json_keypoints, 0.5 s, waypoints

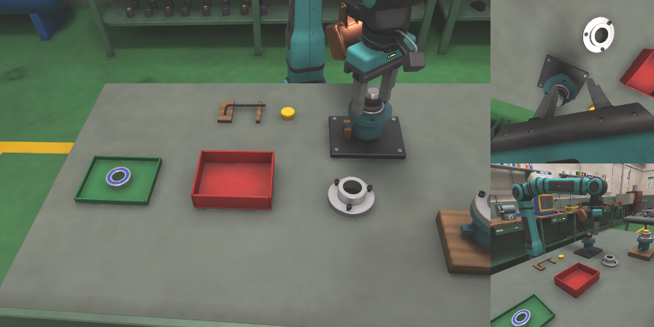R 531 142 149, 0 -1 -100, 66 -75 1, 55. Camera 1178 55 662, -67 -16 -73, -16 98 -7
{"arm": {"points": [530.2, 142.4, 268.7, 506.0, 169.6, 148.4, 555.5, 113.9, 148.9]}}

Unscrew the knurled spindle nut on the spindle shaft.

{"arm": {"points": [475.4, 150.9, 241.3, 456.3, 181.2, 121.4, 494.5, 120.8, 121.3]}}
